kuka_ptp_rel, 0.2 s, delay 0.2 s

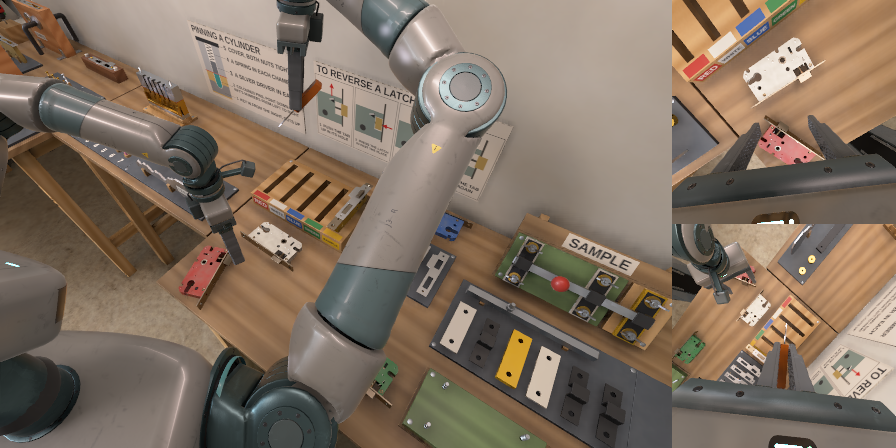R joints 125 30 -94 76 -59 106 -39, 615 -185 1163, -1 10 -99, 100 0 -1, 15. L joints 115 13 -101 117 -69 74 42, 433 -32 910, -2 -2 -100, -84 -54 3, 88. Torso joints 559. Base. Camera -2 -299 1537, 62 4 -78, 5 -100 -1

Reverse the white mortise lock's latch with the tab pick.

R: GRIP(0.3)
L: PTP_REL {A1 -1.72, A2 -3.00, A3 1.86, A4 -4.60, A5 -0.44, A6 3.01, A7 -15.18}
